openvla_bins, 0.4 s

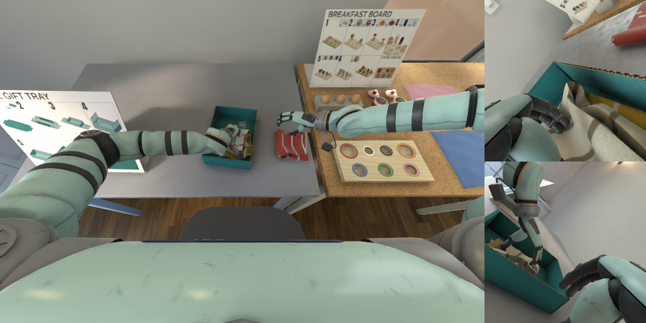R 159 -121 590, -36 21 91, -79 -59 -17, 47, tips 13 9 105, 18 69 106, 3 69 106. L -31 -89 680, 4 31 95, -30 91 -29, 57, tips 13 -2 104, 18 -72 105, 3 -72 105. Base. Head 0 60. Camera 1403, 0 -43 -90

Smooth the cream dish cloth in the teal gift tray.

128 128 128 128 128 128 150 128 128 128 128 128 128 128 128 128 129 124 129 128 128 128 231 128 132 128 128 124 128 128 122 128 128 128 128 128 128
